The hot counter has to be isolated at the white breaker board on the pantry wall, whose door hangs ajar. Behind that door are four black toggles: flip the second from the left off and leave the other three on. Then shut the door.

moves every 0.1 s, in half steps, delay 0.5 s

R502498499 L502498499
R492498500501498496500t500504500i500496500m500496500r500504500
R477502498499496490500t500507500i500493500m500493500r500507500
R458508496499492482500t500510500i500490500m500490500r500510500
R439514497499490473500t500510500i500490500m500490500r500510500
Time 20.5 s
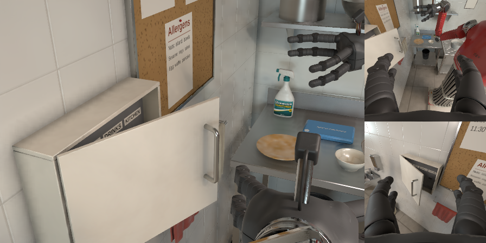C527 R566569463402518495492484598126t518426647i518574647m482574647r482426647e638637482 L532569338535535587593499463126t518574647i518426647m482426647r482574647e547611248

R427518498500488469500t500509500i500490500m500490500r500510500e454454506
R420522496500486467500t500507500i500490500m500490500r500510500e444454498
R414524493500486467500t500505500i500489500m500489500r500511500e446452498
R412526494502488467500t500505500i500489500m500489500r500511500e458442505
R412528496500490467500t500506500i500489500m500489500r500511500e457438501
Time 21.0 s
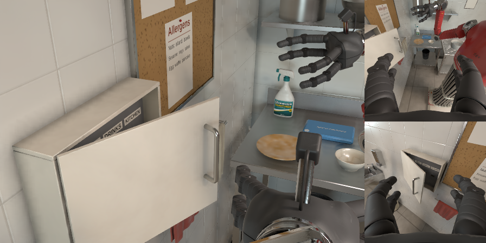C527 R557571462406531490484486598110t518437647i518563647m482563647r482437647e633630485 L532569338534535587593499463126t518574647i518426647m482426647r482574647e547611248

R417528497500490469500t500507500i500489500m500489500r500511500e445448485
R429524496501492473500t500508500i500489500m500489500r500511500
R445518494501494481500t500508500i500489500m500489500r500511500
R468510496499496490500t500509500i500495500m500495500r500505500
R491502498t500509500i500495500m500495500r500505500
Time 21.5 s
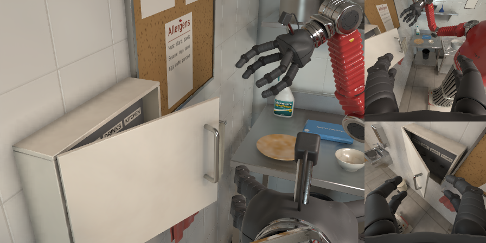C527 R534580461422559479469493595084t518447647i518547647m482547647r482453647e620615485 L532569338534535587593499463126t518574647i518426647m482426647r482574647e547611248

R504498499500500500500t500509500
Rt500505500
Rt500505500
Rt500505499i500491498m500491498r500509498
Rt500502500i500499500m500499500r500501500
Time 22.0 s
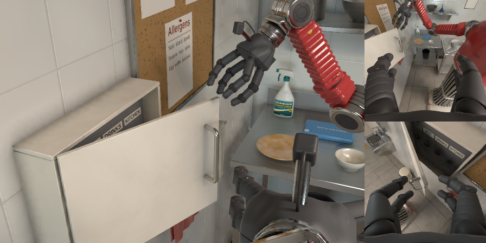C527 R521585460434571475463499593059t518460647i518535647m482535647r482465647e610608481 L532569338534535587593499463126t518574647i518426647m482426647r482574647e547611248

R502494501i500501500m500501500r500499500
hold
hold
hold
hold
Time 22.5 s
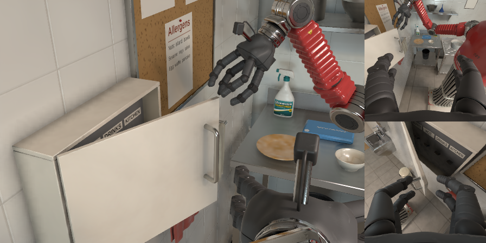C527 R521585460434571475463498593044t518468647i518528646m482528646r482472646e610608481 L532569338535535587593499463126t518574647i518426647m482426647r482574647e547611248

R488504485
R470512471501500498500
R452522459503500495500
R442528451503500495500
R440530452503502495500e461502461
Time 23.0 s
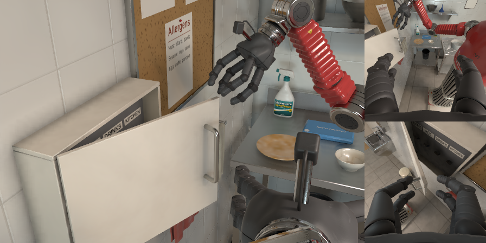C527 R521585460434571475463498593048t518467647i518532647m482532647r482468647e610608481 L532569338535535587593499463126t518574647i518426647m482426647r482574647e547611248

R449526455503504497500e463504460
R463520452504504499500
R476512446504502499500
R492504436503502497500
R505500424
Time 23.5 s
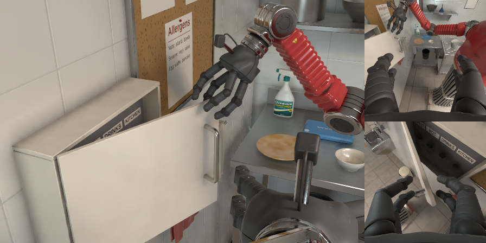C527 R508592450437574477464498593048t518467647i518532647m482532647r482468647e601607473 L532569338535535587593499463126t518574647i518426647m482426647r482574647e547611248

R514498412501500496500
R518496402502502493500m500499500e471500458
R518494392505504495500e468488457
R515496391505506497500e475476467
R517496397503506497500m500498500e476466471
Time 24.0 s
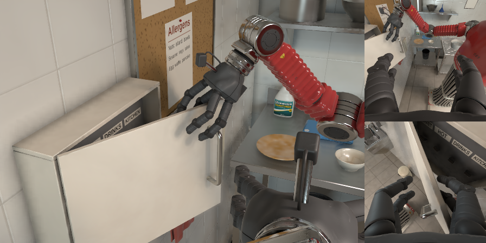C527 R503596433438576480466496594048t518467647i518532647m482533647r482468647e595607465 L532569338535535587593499463126t518574647i518426647m482426647r482574647e547611248

R520498402501506498500i500499500e478466473
R519498414501504498500e480470472
R516496428501504498500i500498500e487468481
R513498447e490476484
R513496462500502500500
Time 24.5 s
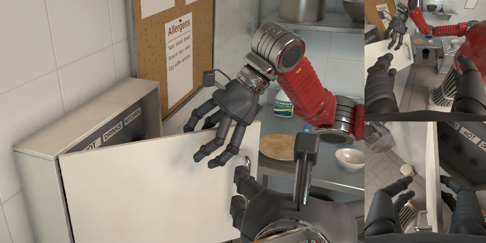C527 R507595406441579486470494595050t518467647i518534647m482532647r482468647e587602456 L532569338535535587593499463126t518574647i518426647m482426647r482574647e547611248

R509496477
hold
hold
hold
hold
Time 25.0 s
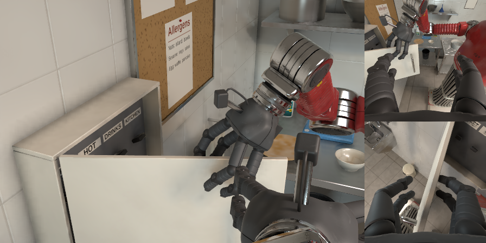C527 R511596388441580489473494596049t518467647i518532647m482532647r482468647e583595449 L532569338535535587593499463126t518574647i518426647m482426647r482574647e547611248

hold
R498476507
R492452510499502502500
R485432504497502505500
R475426498498500507500
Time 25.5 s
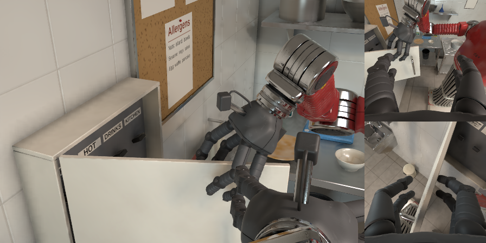C527 R511595387441580489473494596048t518467647i518532647m482532647r482468647e583595449 L532569338535535587593499463126t518574647i518426647m482426647r482574647e547611248

R460428514499496511500
R450442538500496515500e500476500
R446470562502496516500
R443498575506496517500
R443524575510498516500
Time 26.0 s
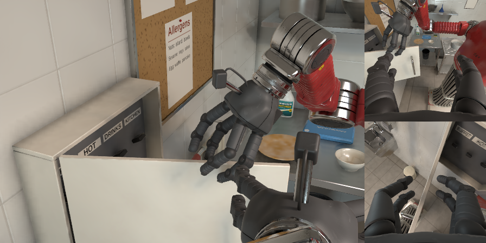C527 R507583388439579488474494596048t518467647i518532647m482532647r482468647e582586447 L532569338535535587593499463126t518574647i518426647m482426647r482574647e547611248

R445540566512500515500
R447552557514502515500
R450562552516502514500
R452566547518504514500e506544509
R451570544518506514500e505546503
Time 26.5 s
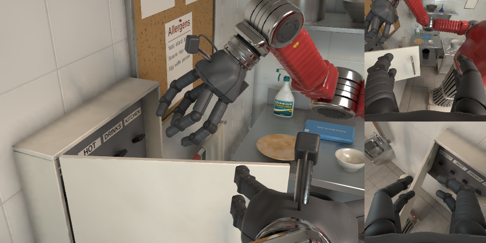C527 R491578404430570489472487595048t518467647i518532647m482532647r482468647e584585451 L532569338535535587593499463126t518574647i518426647m482426647r482574647e547611247

R454568537518506512500e504538499
R461562533517506510500e501532496
R470550526515504509500
R480536520512504505500
R492514508
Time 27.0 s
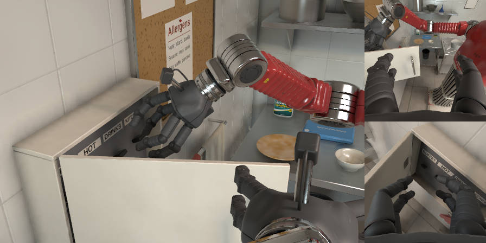C527 R476595419421562501477469592048t518467647i518532647m482532647r482468647e586596455 L532569338534535587593499463126t518574647i518426647m482426647r482574647e547611248

R500502500
R501498498501500502500
R502496499
Rt500501500
Rt500512502i500497502m500497502r500504502
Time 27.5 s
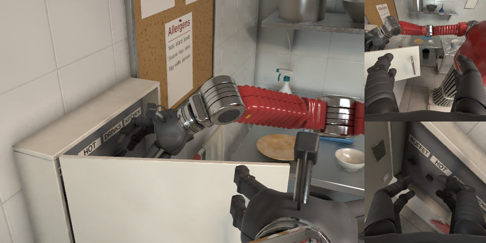C527 R468608426418556511483457589048t518467647i518532647m482532647r482468647e586601454 L532569338535535587593499463126t518574647i518426647m482426647r482574647e547611248

Rt500533502i500489506m500491505r500511506
Rt500553495i500483508m500482508r500517508
Rt500560482i500482506m500481506r500518506
Rt500543481i500485502m500484503r500515503
Rt500523486i500486500
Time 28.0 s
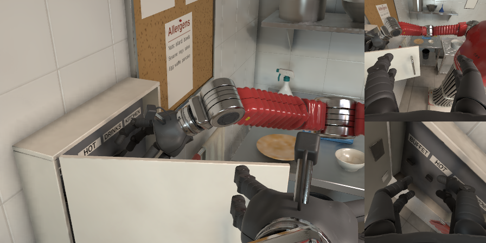C527 R468608426418556511483457589045t518470648i518532647m482531647r482468647e586601454 L532569338535535587593499463126t518574647i518426647m482426647r482574647e547611248

Rt500515489i500490500m500497500r500503500
Rt498509492i500481497m500497497r500505496
Rt493498498i500475485m500494486r500506485
Rt487488500i500477466m500495467r500503467
Rt486482501i500482456m500503459r500499459
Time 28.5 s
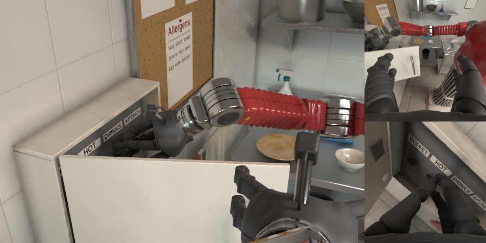C527 R468608426418556511483457589000t518524643i518532658m482512656r482487656e586601454 L532569338535535587593499463126t518574647i518426647m482426647r482574647e547611248

Rt489481502i500489461m500505466r500496466
Rt495489501r500499482
Rt497494500m500503496r500497497
Ri500502497m500502498r500497498
R500498500t499500500i500500498
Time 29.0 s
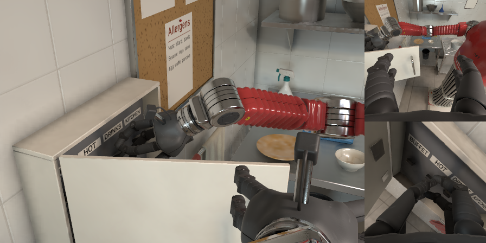C527 R468608426418556511483457589000t506511644i518513632m482506628r482493627e586601454 L532569338535535587593499463126t518574647i518426647m482426647r482574647e547611248

R489502505
R476508510502502501500t500500501
R465516515505504503500
R457520519505504503500t500501501i500499499
R459518519505504503500
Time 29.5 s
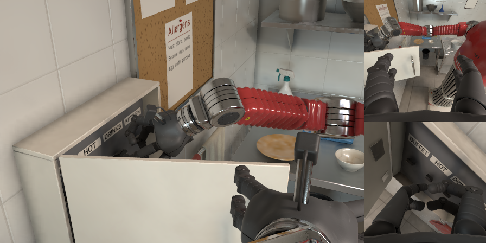C527 R468608426418556511483457589000t500498646i518513609m482511609r482490609e586601454 L532569338535535587593499463126t518574647i518426647m482426647r482574647e547611248

R465512515
R472506513502502501500
R476504512502502501500
R480504509503502503500
R484502508
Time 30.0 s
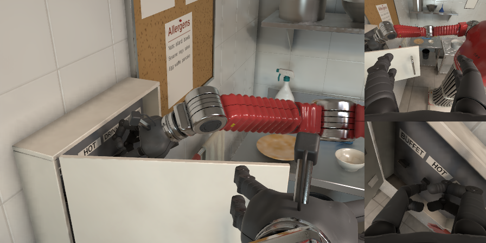C527 R458613430417554516486454588000t500500647i518512608m482511608r482489608e582600447 L532569338534535587593499463126t518574647i518426647m482426647r482574647e547611248

R491508504
R496516501
R502522499502502499500
R504520499e501504502
R503520497502502499500e503500503
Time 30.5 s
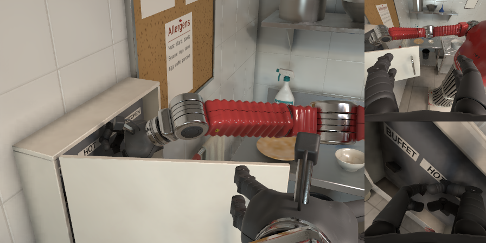C527 R450615434417552518488452587000t500500647i518511608m482511608r482489608e579597439 L532569338534535587593499463126t518574647i518426647m482426647r482574647e547611248

R506520498e503510503
R508520498e504512507
R509516496501500498500e502504508
R518502491503500495500e505494517
R531488486504498491500
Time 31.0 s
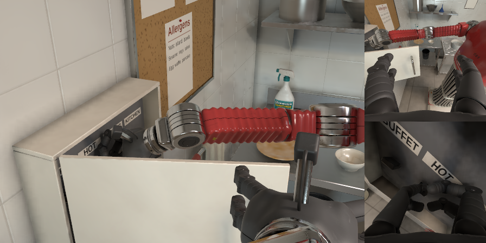C527 R450621434417552520489451586000t500501646i518511608m482511608r482489608e579598438 L532569338535535587593499463126t518574647i518426647m482426647r482574647e547611248

R543474481505496486500
R548468477506494484500
R549466475509494485500
R549464473509494485500
R540468477505494486500
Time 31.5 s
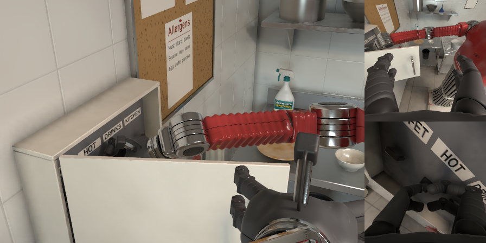C527 R454624432419555521487449585000t500500647i518511608m482511608r482489608e581598443 L532569338535535587593499463126t518574647i518426647m482426647r482574647e547611248

R530474482504496491500
R518484489503498495500
hold
hold
hold
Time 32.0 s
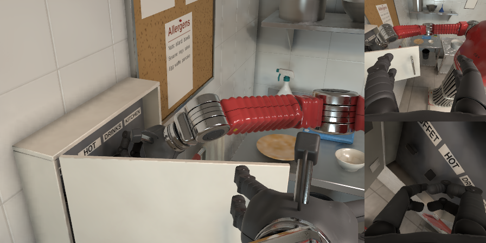C527 R466616426426564520476446581000t500500647i518511608m482511608r482489608e583593449 L532569338535535587593499463126t518574647i518426647m482426647r482574647e547611248

R508472490503496495500
R517446479506494492500
R526424466509490487500
R532414457512486482500
R535408452514482482500
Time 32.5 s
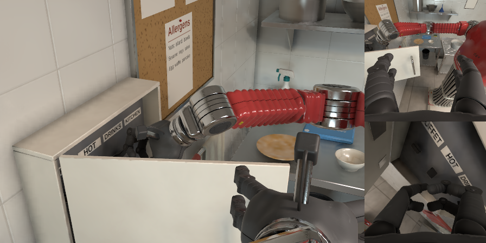C527 R468614425427565520474446580000t500500647i518511608m482511608r482489608e583592450 L532569338535535587593499463126t518574647i518426647m482426647r482574647e547611248

R536412449514480482500
R539414442514480482500
R543422433514478482500
R546442422516476481500e495458448
R545464410516476483500
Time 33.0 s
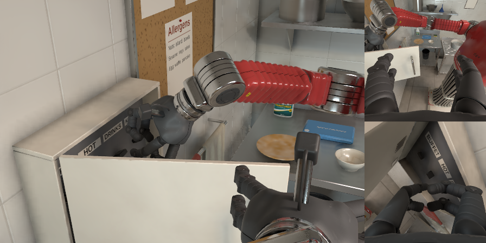C527 R475595415433572519458443571000t500500647i518511608m482511608r482489608e581577445 L532569338535535587593499463126t518574647i518426647m482426647r482574647e547611248

R540496407516476483500
R539524409516476483500
R536552423518478483500
R533570444519482485500
R529570491520488489500
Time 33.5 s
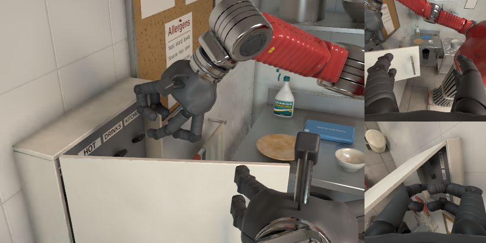C527 R487578396442580516435443551000t500500647i518511608m482511608r482489608e580564432 L532569338535535587593499463126t518574647i518426647m482426647r482574647e547611248

R524554537517496495500
R517530564513502501500
R509510576509502504500e509516560
R504500586506502507500
R496498598507502513500m500499500
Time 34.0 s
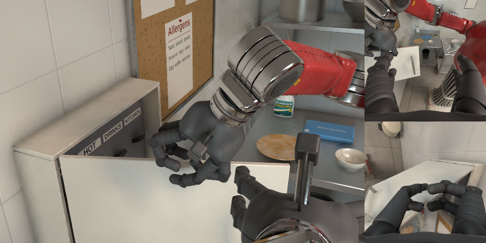C527 R496593380451584522420446527000t500500647i518511608m482511608r482489608e578567425 L532569337535535587593499463126t518574647i518426647m482426647r482574647e547611248

R488496604508500516500
R478496607507500519500
R466494602507500519500
R455494596507500521500
R446494586508500523500e515520533
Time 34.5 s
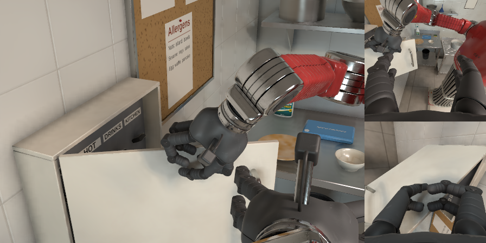C527 R497597401446579530424439523000t500500647i518511608m482512608r482489608e582571443 L532569337535535587593499463126t518574647i518426647m482426647r482574647e547611248

R437496584508502523500e510524522
R435498575505502519500e502520508
R435500568505502517500e495518497
R448500553504500515500
R465500534501500512500
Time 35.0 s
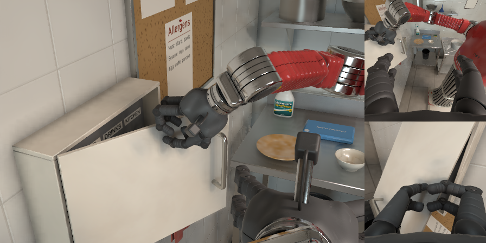C527 R486596429432565535437424518000t500500647i518511608m482511608r482489608e589574458 L532569338534535587593499463126t518574647i518426647m482426647r482574647e547611248

R484498517500500508500
R496498507501500504500
R493500506
Rt500503499
R497500505t501503499
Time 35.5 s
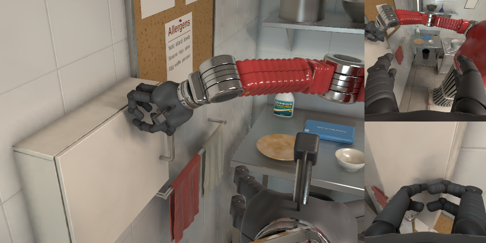C527 R470596445425553538449416516000t499499647i518511608m482511608r482489608e588579458 L532569338534535587593499463126t518574647i518426647m482426647r482574647e547611248

R515498494t501504499
R534496481499500498500
R548494469t500501500
R557494465499500498500t500499500
R563496463501500498500 L505496497
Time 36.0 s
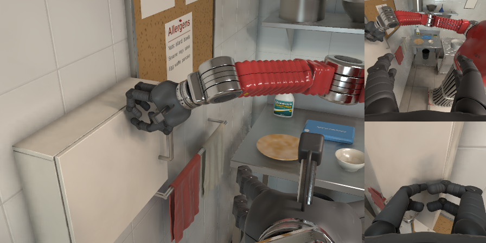C527 R471596446424552538450415516000t500498648i518511608m482511608r482489608e588579459 L532569337534535587593499463126t518574647i518426647m482426647r482574647e547611248

R566498460501500496500
R572498459
R573498456499500496500e512500515
R563498465
R549498473
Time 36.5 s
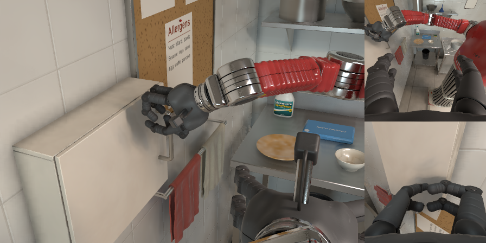C527 R483596438424553538449415515000t500501647i518511608m482511608r482489608e592578465 L532569338535535587593499463126t518574647i518426647m482426647r482574647e547611248

R525496485
hold
hold
hold
hold
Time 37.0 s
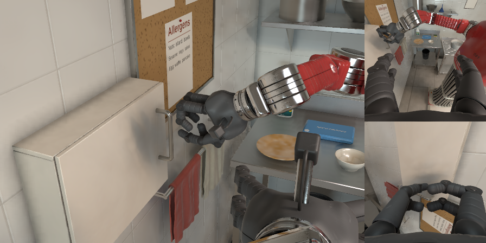C527 R500596429425554538447417515000t500500647i518511608m482511608r482489608e596577469 L532569338535535587593499463126t518574647i518426647m482426647r482574647e547611248

hold
R502496499
R504496499
hold
hold
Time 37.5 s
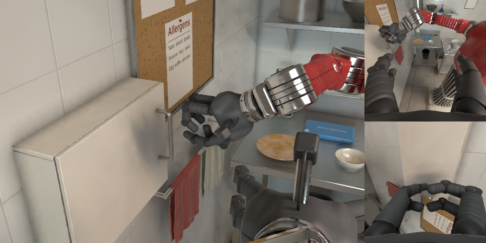C527 R501596428425555538447417516000t500500647i518511608m482511608r482489608e595577469 L532569338535535587593499463126t518574647i518426647m482426647r482574647e547611248

hold
Rt501496502i500501504m500501504r500499504
Rt505478506i500509521m500510521r500491521
Rt510455507i500533537m500534537r500467537
Rt514439500i500550533m500550533r500450533
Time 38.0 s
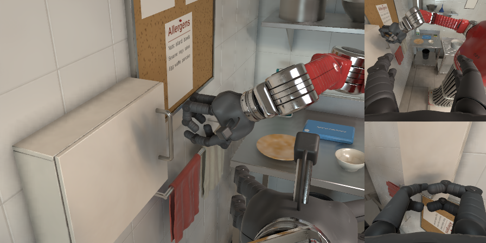C527 R501596428425555538447417516000t500500647i518511608m482511608r482489608e596577469 L532569338535535587593499463126t518574647i518426647m482426647r482574647e547611248

Rt511450495i500552517m500552517r500448517
Rt506468493
Rt504487496i500516499m500516499r500484499
Rt503495498i500505499m500505499r500495499
hold
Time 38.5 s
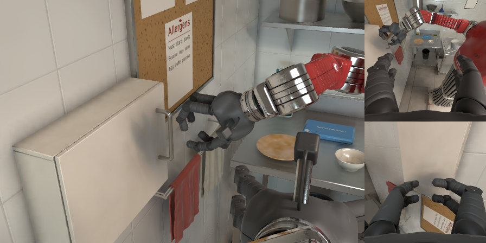C527 R501596428425555538447417516066t510458654i518540644m482540644r482460644e596577469 L532569338535535587593499463126t518574647i518426647m482426647r482574647e547611248

hold
hold
hold
hold
hold
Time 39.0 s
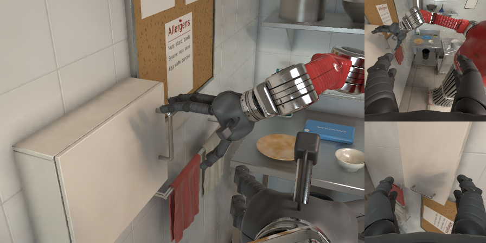C527 R501596428425555538447417516126t518426647i518574647m482574647r482426647e596577469 L532569338535535587593499463126t518574647i518426647m482426647r482574647e547611248

hold
hold
hold
hold
hold
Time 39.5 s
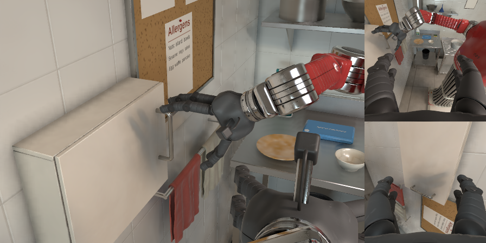C527 R501596428425555538447417516126t518426647i518574647m482574647r482426647e596577469 L532569338535535587593499463126t518574647i518426647m482426647r482574647e547611248

hold
hold
hold
hold
hold
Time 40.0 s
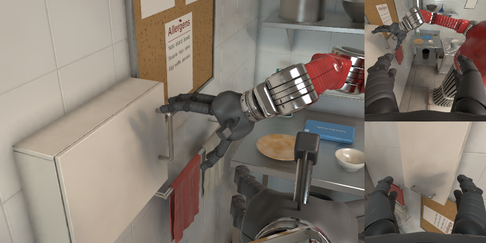C527 R501596428425555538447417516126t518426647i518574647m482574647r482426647e596577469 L532569338535535587593499463126t518574647i518426647m482426647r482574647e547611248

hold
hold
hold
hold
hold
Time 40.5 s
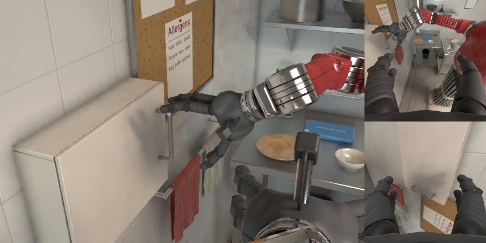C527 R501596428425555538447417516126t518426647i518574647m482574647r482426647e596577469 L532569338535535587593499463126t518574647i518426647m482426647r482574647e547611248

done
